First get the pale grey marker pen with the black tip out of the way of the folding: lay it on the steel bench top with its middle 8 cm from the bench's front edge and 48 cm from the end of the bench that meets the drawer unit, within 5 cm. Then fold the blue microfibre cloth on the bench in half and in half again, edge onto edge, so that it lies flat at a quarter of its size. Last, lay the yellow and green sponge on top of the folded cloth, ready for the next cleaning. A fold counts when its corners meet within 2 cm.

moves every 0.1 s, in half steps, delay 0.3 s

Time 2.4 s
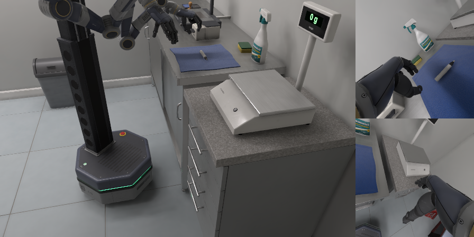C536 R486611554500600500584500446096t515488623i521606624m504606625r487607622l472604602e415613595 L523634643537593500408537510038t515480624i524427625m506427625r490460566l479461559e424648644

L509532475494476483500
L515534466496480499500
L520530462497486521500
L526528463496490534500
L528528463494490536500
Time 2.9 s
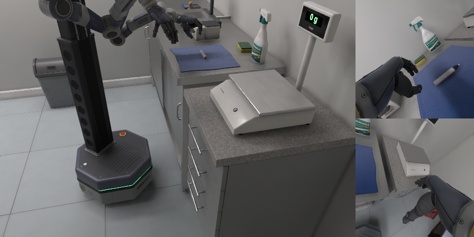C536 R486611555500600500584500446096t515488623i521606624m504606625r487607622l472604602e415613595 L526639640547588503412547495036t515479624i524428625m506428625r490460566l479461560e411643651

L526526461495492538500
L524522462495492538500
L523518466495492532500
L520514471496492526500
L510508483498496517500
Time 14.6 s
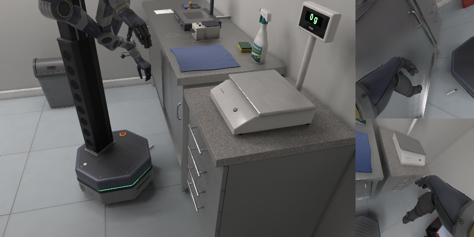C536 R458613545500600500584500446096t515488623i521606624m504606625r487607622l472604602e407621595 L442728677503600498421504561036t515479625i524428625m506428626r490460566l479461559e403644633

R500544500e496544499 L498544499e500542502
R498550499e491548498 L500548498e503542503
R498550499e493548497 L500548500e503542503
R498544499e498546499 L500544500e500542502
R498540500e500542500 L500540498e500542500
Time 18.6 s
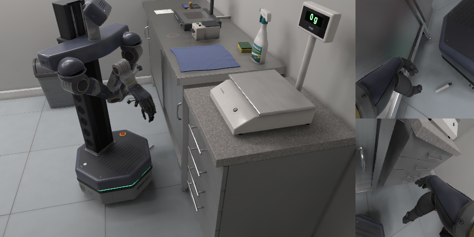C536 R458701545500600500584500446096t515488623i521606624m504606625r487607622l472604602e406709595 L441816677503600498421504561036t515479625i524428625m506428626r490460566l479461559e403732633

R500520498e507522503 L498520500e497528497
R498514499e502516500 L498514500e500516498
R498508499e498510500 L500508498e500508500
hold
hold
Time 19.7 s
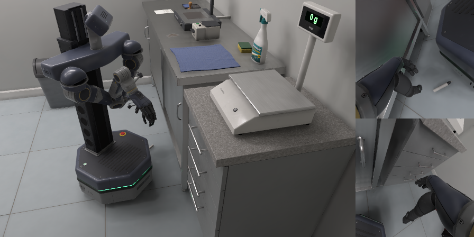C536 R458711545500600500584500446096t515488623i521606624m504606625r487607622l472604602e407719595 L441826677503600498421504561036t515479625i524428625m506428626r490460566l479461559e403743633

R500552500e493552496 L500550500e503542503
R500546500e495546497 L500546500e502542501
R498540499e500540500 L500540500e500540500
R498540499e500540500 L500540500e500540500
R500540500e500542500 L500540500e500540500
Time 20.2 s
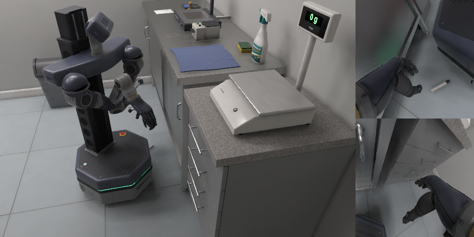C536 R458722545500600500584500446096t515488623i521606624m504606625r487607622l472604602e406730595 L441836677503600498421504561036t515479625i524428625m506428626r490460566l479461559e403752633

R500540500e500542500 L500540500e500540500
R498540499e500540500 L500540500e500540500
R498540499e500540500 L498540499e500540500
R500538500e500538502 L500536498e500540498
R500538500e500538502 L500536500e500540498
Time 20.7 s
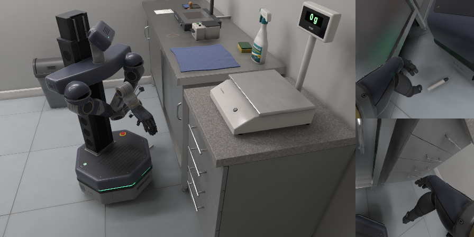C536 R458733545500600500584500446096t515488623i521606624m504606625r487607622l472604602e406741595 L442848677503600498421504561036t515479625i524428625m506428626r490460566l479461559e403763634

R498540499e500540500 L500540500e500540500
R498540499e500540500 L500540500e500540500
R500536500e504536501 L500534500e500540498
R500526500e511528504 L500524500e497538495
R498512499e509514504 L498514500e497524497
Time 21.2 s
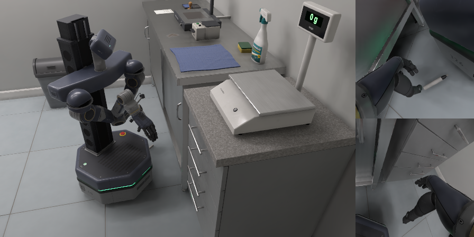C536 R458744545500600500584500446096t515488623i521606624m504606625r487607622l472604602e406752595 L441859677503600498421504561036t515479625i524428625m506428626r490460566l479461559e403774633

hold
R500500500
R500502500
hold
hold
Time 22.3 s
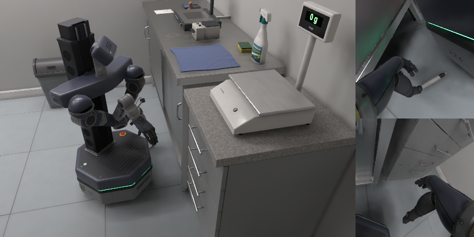C536 R458749545500600500584500446096t515488623i521606624m504606625r487607622l472604602e408758595 L441865677503600498421504561041t515484625i523421627m506435621r490460566l479461559e403781633

Lm500501489
Lm501501494
Lt500497501i499501501
L500500498t500489502i499509502
L500504498t500489501i500512502m500500499
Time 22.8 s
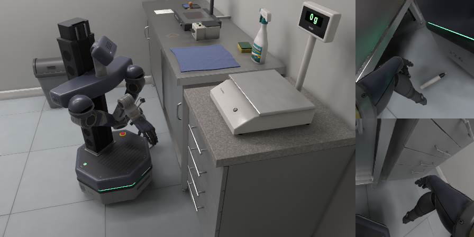C536 R458750545500600500584500446096t515488623i521606624m504606625r487607622l472604602e408758595 L441865677503600498421504561072t515512623i515394624m506456578r490460566l479461559e403781633

L500508498t500488500i500512501
L497510497500500502500t500491496
L497512497t500490491i500502498
L497514497502498501500t501488483i500505490
L497516495t501491486i500509485
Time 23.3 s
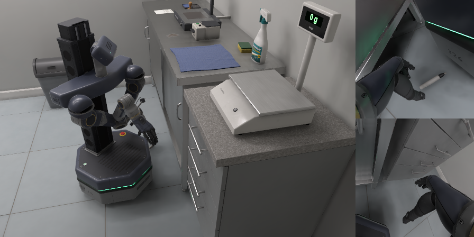C536 R458750545500600500584500446096t515488623i521606624m504606625r487607622l472604602e408758595 L441866677503600498421503561051t515499624i515409627m506456574r490460566l479461559e403782633

L497518495t501489490i501510483
L497520495t501489497i502510490
L496520493500498502500t501494499i502511496
L495522495t500497499
L495522495502498501500
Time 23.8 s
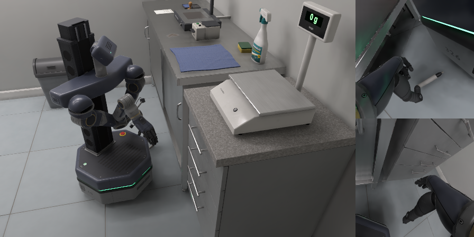C536 R458750545500600500584500446096t515488623i521606624m504606625r487607622l472604602e408758595 L440870676502600499420502560028t516481607i516421610m506456574r490460566l479461559e404782633

L497520497i500502500
L500518498
L500518498t501499501
L500516498t501500500i500502499r500500499
L500512500t500497499i500504498m500500498r500500498l500500498
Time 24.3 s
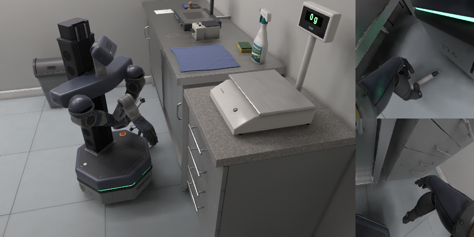C536 R458750545500600500584500446096t515488623i521606624m504606625r487607622l472604602e408758595 L439876674500600500419500559018t517476606i517431608m506456574r490460566l479461559e405782633

L500512500t500499500i500499500m499500500r500499500l500500501
L500510500i500498501m500500501r500500501l500500501
L500506500m500500501r500500501l500500501
L500504500
hold
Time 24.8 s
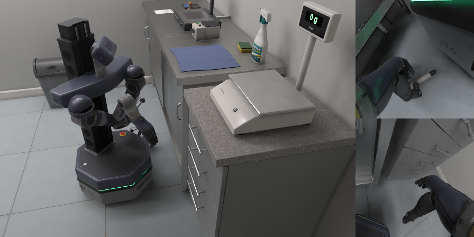C536 R458750545500600500584500446096t515488623i521606624m504606625r487607622l472604602e408758595 L439881674500600500419500559015t517474606i517433607m506456573r490460566l479461559e406783635

hold
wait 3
L502500501
hold
hold
L500502500
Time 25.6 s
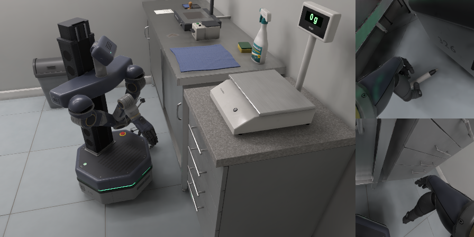C536 R458750545500600500584500446096t515488623i521606624m504606625r487607622l472604602e407758595 L439881674500600500419500559016t517475606i517431608m506456574r490460566l479461560e407783636

L500520500
L502540500
L502538500
L500528500
L500520500
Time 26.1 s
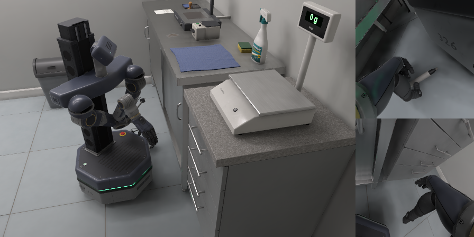C536 R458750545500600500584500446096t515488623i521606624m504606625r487607622l472604602e407758595 L440885674500600500419500559016t517475606i517431608m506456574r490460566l479461560e407783638

L500516500
L500508502
L499504502
hold
Li499500501m500500501
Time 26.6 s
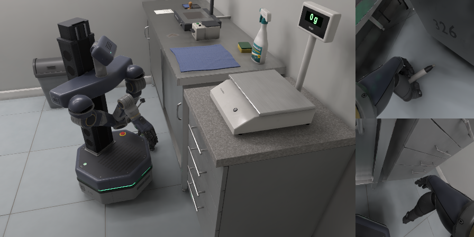C536 R458750545500600500584500446096t515488623i521606624m504606625r487607622l472604602e408758595 L440891674500600500420501559016t517475606i517431607m506456574r490460566l479461560e410783645

hold
Lt500496500i500503501
L500502500i500504501
hold
L498502500t500497501i500504501
Li500504501
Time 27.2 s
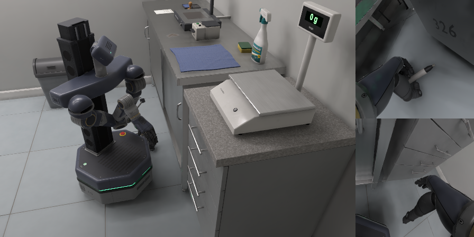C536 R458750545500600500584500446096t515488623i521606624m504606625r487607622l472604602e407758595 L440891674501600500420501559014t517473606i517432607m506456574r490460566l479461560e410783646

Lt500498500i500505500
Lt500498500i501505500
Lt500497500i501505500
hold
Lt500502500i500504501
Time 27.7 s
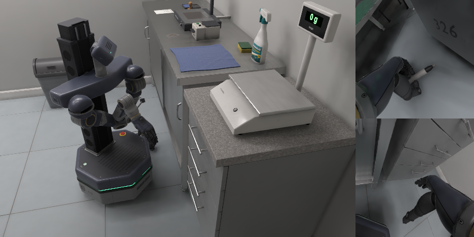C536 R458750545500600500584500446096t515488623i521606624m504606625r487607622l472604602e407758595 L440891674501600500419501559008t518470606i518437607m506457574r490460566l479461560e410783645

Lt500501500i499500500
Lt500498499i500502499m500500499r500500498l500500499
Lt500496499i500502499m500500497r500500497l501500497
Li500503499m500500497r500500497
Lt500497499m500500497r500500497l501500497
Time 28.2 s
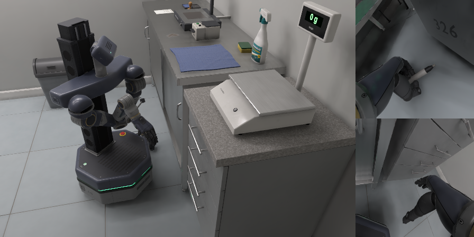C536 R458750545500600500584500446096t515488623i521606624m504606625r487607622l472604602e407758595 L440891674501600500419501559007t518470606i518440607m506456574r490460566l479461560e410783645

L498500500m500500497r500500497
L498492500i500504499m500500497r500500497l500500498
L498486500
L500482498t501497499i501504499m500500497r500499497l500499498
L500480500
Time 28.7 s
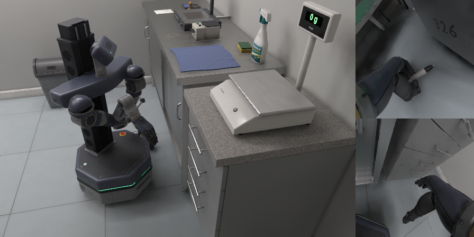C536 R458750545500600500584500446096t515488623i521606624m504606625r487607622l472604602e407758595 L440891674500600500419500559005t518467606i518440607m506456570r490460562l479461556e410783646

L500480500
L500480498t500497498m500499498r499499499l500499499
L502480500
L502482500
L500490500
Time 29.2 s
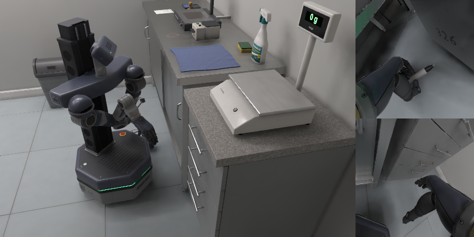C536 R458750545500600500584500446096t515488623i521606624m504606625r487607622l472604602e408758595 L440886674500600500419500559004t518468606i519440608m506456566r490459559l479460553e408783641

hold
hold
L500498500
R500494498 L500492500
R500486498e500488500 L500486500e505488497
R498480500e496480499 L500480500e506478499
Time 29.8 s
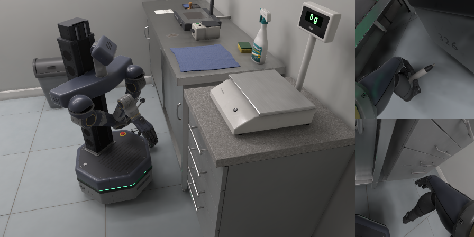C536 R458750545500600500584500446096t515488623i521606624m504606625r487607622l472604602e408758595 L440883674500600500419500559005t518467606i519440608m506455565r490459558l478459553e407783638

R498474500e496474499 L500474498e502472501
R498470499e498470500 L498468500e500468500
R500462498e500464500 L498462500e500462500
R500456500e502458500 L500456500e500460498
R500452500e504452501 L500450500e499458494
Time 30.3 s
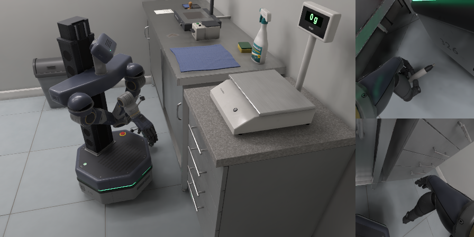C536 R458745545500600500584500446096t515488623i521606624m504606625r487607622l472604602e408754595 L440879674500600500419500559005t518467606i519440608m506455565r490459558l478459553e408779637

R498450499e507450503 L500448500e498458492
R498452499e504454501 L500452500e499458496
R498456500e502456500 L500456500e500458498
R500458500e500460500 L500458500t499498500i500505498r500499499e500458500
R500460498e498460500 L500458498e500458500
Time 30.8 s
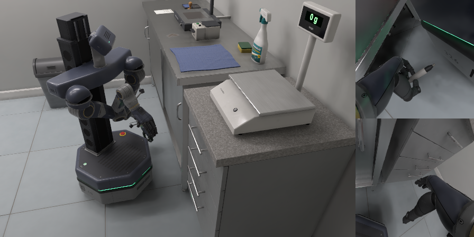C536 R458733545500600500584500446096t515488623i521606624m504606625r487607622l472604602e409741596 L440867674500600500419500559005t518467606i519440608m506455565r490459558l478459553e408768636

R498460499e498460500 L500458500e500458500
R498462499e498462499 L500460500e500460502
R498460500e500460500 L500460500e500460500
R498460500e500460500 L500460500e500460500
R500462500e498462500 L500460500e500460500
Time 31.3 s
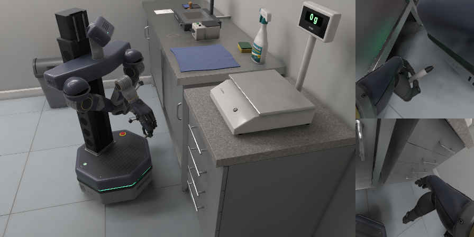C536 R458721545500600500584500446096t515488623i521606624m504606625r487607622l472604602e409730596 L440855674500600500419500559005t517468607i518441608m506455565r490458557l478459552e408757636

R500458498e500460500 L500458500e500460498
R498458499e502458500 L500458500e500460498
R498460499e500460500 L500460498e500460500
R498462499e498462499 L500460498e500460500
R500460498e498462499 L500460500e500458502
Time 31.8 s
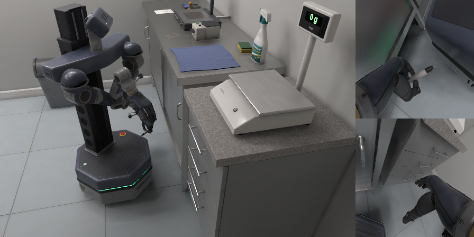C536 R458710545500600500584500446096t515488623i521606624m504606625r487607622l472604602e409719596 L440844674500600500419500559005t517468607i518441608m506455565r490458557l478459552e408746636

R500458498e500458500 L500458500e500458500
R498458500e500458500 L498458500e500458500
R498460500e498460500 L498458500e500458500
R498458499e500458500 L500456500e500458498
R500458498e502458500 L500456500e500458498
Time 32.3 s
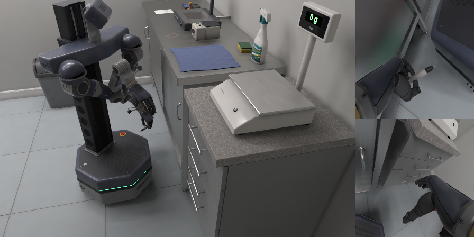C536 R458699545500600500584500446096t515488623i521606624m504606625r487607622l472604602e409708596 L440833674500600500419500559005t517468607i518441608m506455565r490458557l478459552e408735636

R500460498e500460500 L500460498e500458500
R498458499e500458500 L500458498e500458500
R498458499e498460500 L500458500e500458502
R498458500e500458500 L500458500e500458500
R498458500e500458500 L498458500t501497498e500460498
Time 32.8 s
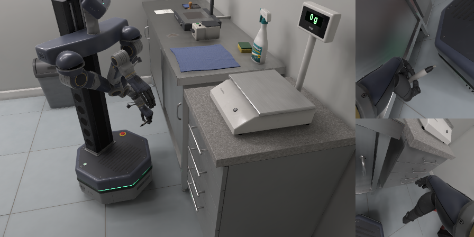C536 R458688545500600500584500446096t515488623i521606624m504606625r487607622l472604602e409696596 L440822674500600500419500559005t517468607i518441608m506455565r490458557l478459552e408723636

R498460499e500460500 L498460500e500460500
R500460498e500460500 L500460500e500460500
R500460498e500460500 L500458500e500460500
R498460499e498462499 L500460498e500460500
R498460499e500460498 L500458498e500458500
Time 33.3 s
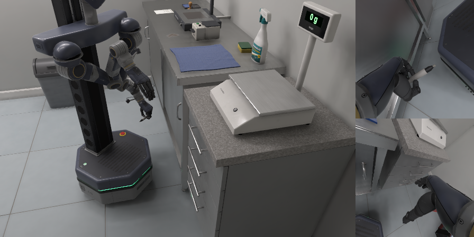C536 R458677545500600500584500446096t515488623i521606624m504606625r487607622l472604602e409685596 L440810674500600500419500559005t518468607i518441608m506455565r490458557l478459552e408712636

R498458500e498460500 L500458500e500458500
R498458499e500458500 L498456500e498458500
R498458499e500458500 L498458500e498458500
R500458498e500458500 L500458500e500460500
R500460498e498460500 L500460498e500460500
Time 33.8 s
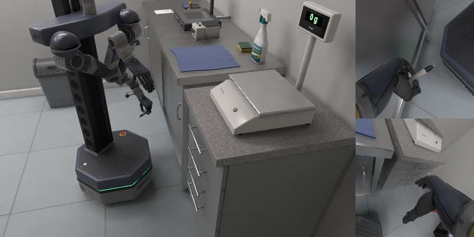C536 R458665545500600500584500446096t515488623i521606624m504606625r487607622l472604602e409674596 L440799674500600500419500559005t518468607i518441608m506455565r490458557l478459552e408701636

R498462499e496462499 L500462498e500460502
R498468499e493468497 L498466500e501460506
R498474500e491472496 L500472500e502462508
R498478500e494478499 L500478498e501474504
R498484499e500486500 L498486500e500484500
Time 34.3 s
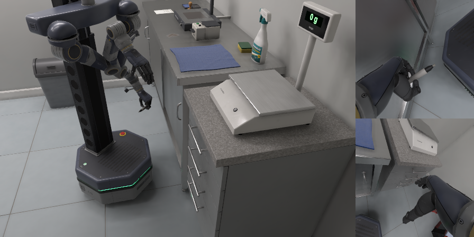C536 R458654545500600500584500446096t515488623i521606624m504606625r487607622l472604602e409663596 L440788674500600500419500559005t518468607i518441608m506455565r490458557l478459552e408689636

Re502494500 L498492500e500494500
R500496498
hold
hold
hold
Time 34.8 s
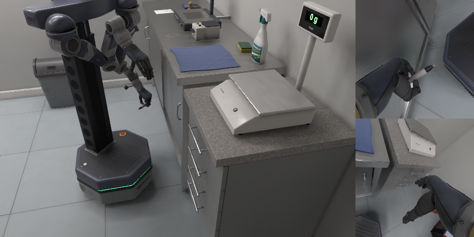C536 R458650545500600500584500446096t515488623i521606624m504606625r487607622l472604602e407658595 L440784674500600500419500559005t518468607i518441608m506455565r490458557l478459552e408683638

R498496499 L500494498
R498486499e500486500 L500486500e500486498
R498472499e498472500 L500472500e500472502
R498462499e500462500 L498460500e500460500
R498452499e504454501 L498452499e499458494
